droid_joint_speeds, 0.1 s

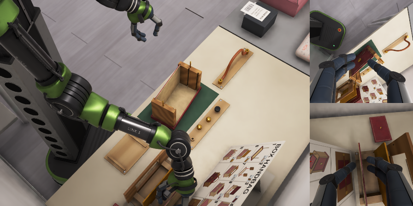R joints 5 13 62 -45 -56 -148, 516 -384 896, -30 -40 -87, -87 49 8, 24, tips 0 -21 146, 12 20 147, -12 20 147. L joints -33 -36 134 -43 -65 -117, 324 168 1055, 22 2 -98, 91 37 21, 28, tips 0 23 145, 12 -22 146, -12 -22 146. Torso joints 835. Base. Camera 587 -662 2039, -15 48 -86, 97 23 -4

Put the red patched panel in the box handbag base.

[0.00, 0.00, 0.00, 0.00, 0.00, 0.00, 0.88, 0.000, 0.029, 0.000, 0.000, -0.030, 0.000, 0.000, -0.025, 0.000, 0.00, 0.00, 0.00, 0.00, 0.00, 0.00, 0.78, 0.000, 0.000, 0.000, 0.000, 0.000, 0.000, 0.000, 0.000, 0.000, 0.000, 0.000, 0.000, 0.00]
